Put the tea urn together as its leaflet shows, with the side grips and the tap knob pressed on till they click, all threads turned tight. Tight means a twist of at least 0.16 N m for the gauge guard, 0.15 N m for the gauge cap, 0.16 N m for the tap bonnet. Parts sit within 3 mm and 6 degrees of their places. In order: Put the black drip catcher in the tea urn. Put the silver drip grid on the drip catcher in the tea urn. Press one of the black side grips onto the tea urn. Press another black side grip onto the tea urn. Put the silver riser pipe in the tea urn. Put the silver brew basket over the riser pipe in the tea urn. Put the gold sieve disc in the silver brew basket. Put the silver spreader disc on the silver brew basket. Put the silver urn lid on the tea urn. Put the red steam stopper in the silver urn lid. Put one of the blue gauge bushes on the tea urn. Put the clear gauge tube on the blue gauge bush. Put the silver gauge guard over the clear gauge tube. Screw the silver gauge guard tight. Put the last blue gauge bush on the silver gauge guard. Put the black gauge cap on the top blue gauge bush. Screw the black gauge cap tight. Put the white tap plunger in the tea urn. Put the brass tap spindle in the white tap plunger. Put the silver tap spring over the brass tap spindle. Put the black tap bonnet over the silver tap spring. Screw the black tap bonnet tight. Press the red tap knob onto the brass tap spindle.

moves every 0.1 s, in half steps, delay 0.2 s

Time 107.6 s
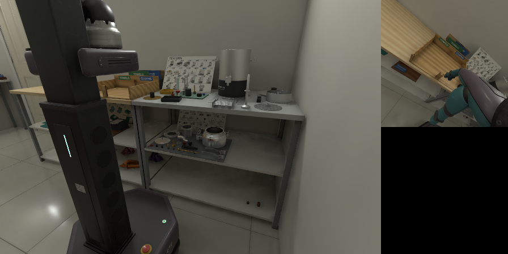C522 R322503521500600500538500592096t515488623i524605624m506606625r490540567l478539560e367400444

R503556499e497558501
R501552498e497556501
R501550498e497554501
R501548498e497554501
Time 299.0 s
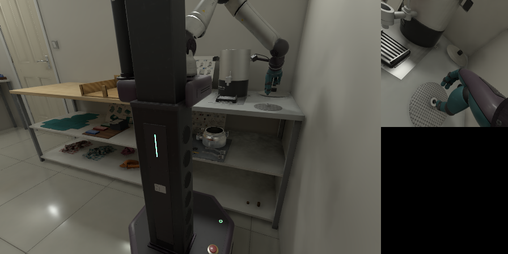C522 R603548487499600500536500593038t515520625i523573625m506573626r490540566l478539560e536436479

R499516496
hold
hold
hold
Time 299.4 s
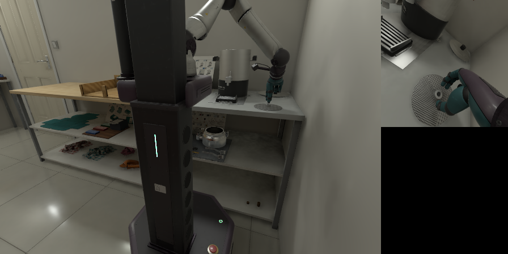C522 R604556484500600500536500593038t515520625i523573625m506573626r490540566l478539560e541441479

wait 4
R498498499
hold
hold
R498512499
R498526499t500507500i500495500m500494500
R498534499
R499530497t500506500i500495500m500494500
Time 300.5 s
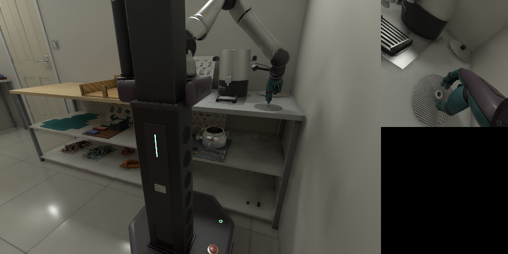C522 R604556484500600500536500593038t515520625i523573625m506573626r490540566l478539560e541441479

R501520498t500506500i500495500m500494500
Rt500505500i500495500m500494500
Rt500505500i500495500m500494500
Rt500502499i500499500m500498499
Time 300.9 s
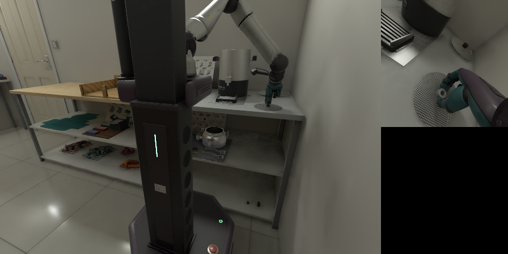C522 R604561484500600500536500593023t515528625i523567625m506565626r490540566l478539560e543444480

Rt500509497i500497499m500496498r500500499l500500499
Rt501515495i499495498m500493496r500500497l500500497
Rt501519494i499492497m500491496l501500497
Rr500500497
R498498499r500500497l501501498
